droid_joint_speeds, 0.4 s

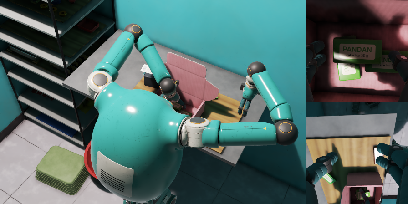R joints 77 92 -48 119 106 -97 -133, 374 -330 1049, -1 0 -100, -100 -2 1, 62, tips 0 -40 146, 12 39 147, -12 39 147. L joints 109 34 -103 129 -118 76 34, 359 33 884, 41 4 -91, -1 -100 -5, 102, tips 0 61 146, 12 -59 147, -12 -59 147. Torso joints 472. Base. Camera -797 -548 2354, 56 35 -75, 52 -85 0

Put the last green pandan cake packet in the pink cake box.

[0.11, -0.65, -0.14, -0.37, -0.21, -0.08, -0.13, 0.47, 0.000, 0.000, 0.000, 0.000, 0.000, 0.000, 0.000, 0.000, 0.000, 0.26, 0.46, 0.22, 0.25, 0.48, -0.03, -0.31, 0.18, 0.000, 0.000, 0.000, 0.000, 0.000, 0.000, 0.000, 0.000, 0.000, 0.003, 0.000, 0.000, 0.000]
